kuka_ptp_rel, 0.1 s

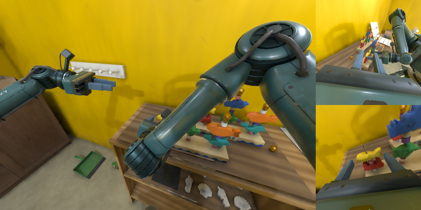R joints 121 -1 -119 123 -123 105 150, 441 -45 131, 89 -32 -32, -38 -92 -13, 89. L joints 78 56 -59 89 -28 66 -63, 489 147 272, -1 -99 -16, -100 1 -1, 27. Torso joints 277. Base. Camera 119 -5 409, 86 -4 -52, -5 -100 0

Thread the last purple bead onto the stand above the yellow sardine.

R: PTP_REL {A1 1.87, A2 0.66, A3 2.07, A4 1.00, A5 2.04, A6 -0.06, A7 -0.90}
R: GRIP(86.2)
L: PTP_REL {A1 -0.08, A2 0.03, A3 0.00, A4 0.03, A5 0.01, A6 -0.02, A7 -0.08}
